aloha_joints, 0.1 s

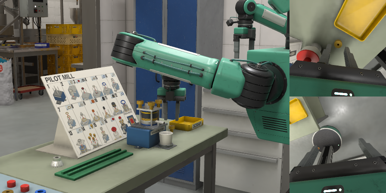R joints 123 60 -85 118 122 -110 65, 418 -285 304, 0 0 -100, 0 -100 0, 110. L joints 108 29 -109 108 102 -76 15, 527 79 62, 0 0 -100, -87 -49 0, 36. Torso joints 577. Camera -549 1366 440, 68 -71 -17, -72 -69 0
[1.877, 0.499, -1.899, 1.890, 1.775, -1.319, 0.259, 0.32, 2.147, 1.051, -1.490, 2.067, 2.123, -1.922, 1.128, 1.00, 0.577]

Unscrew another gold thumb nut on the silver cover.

[1.928, 0.533, -1.841, 1.896, 1.839, -1.397, -0.078, 0.32, 2.146, 1.051, -1.491, 2.068, 2.122, -1.921, 1.128, 1.00, 0.578]
